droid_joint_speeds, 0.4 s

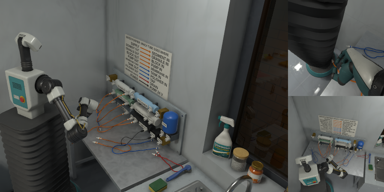R joints -21 46 141 76 -98 -31, 171 -221 899, -39 -11 -91, 14 97 -18, 6, tips 18 32 107, 18 62 108, 7 44 74, -10 40 66, -21 39 60. Torso joints 397. Base. Camera -1018 -1369 1970, 80 41 -44, 48 -88 5

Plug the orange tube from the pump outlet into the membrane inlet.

[0.17, -0.15, -0.47, 0.30, -0.01, -0.43, 0.93, 0.000, 0.000, 0.000, 0.000, 0.000, 0.000, 0.000, 0.000, 0.000, 0.000, 0.000, 0.000, 0.000, 0.000, 0.000, 0.000, 0.000, 0.000, 0.000]
